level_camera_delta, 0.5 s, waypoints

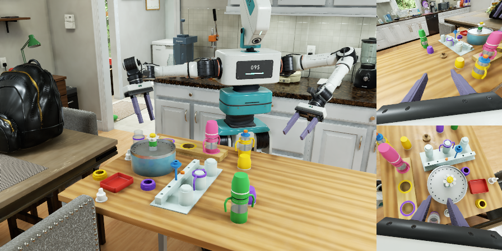R -190 519 1547, 27 92 -30, -76 1 -65, 50. L 464 560 1467, -64 53 -56, -66 0 75, 75. Base. Camera 715, 0 33 94, 100 0 0

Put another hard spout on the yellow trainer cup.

R411603498492469492500 L500500500 B500500500
